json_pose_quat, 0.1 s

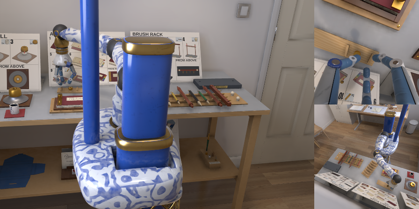R 616 251 860, 1 -1 -100, 21 98 -1, 34, tips 0 -25 146, 21 12 147, -22 12 147. Base. Camera -1033 200 1476, 88 -24 -41, -23 -97 6
{"arm": {"position": [0.616, 0.251, 0.860], "rotation": [0.006, 0.103, 0.995, -0.005], "gripper": 0.034, "thumb": [0.000, -0.025, 0.146], "index": [0.021, 0.012, 0.147], "middle": [-0.022, 0.012, 0.147]}, "base": [0.000, 0.000, 0.000]}

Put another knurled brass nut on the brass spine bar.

{"arm": {"position": [0.617, 0.249, 0.859], "rotation": [0.006, 0.084, 0.996, -0.005], "gripper": 0.033, "middle": [-0.021, 0.012, 0.147]}}
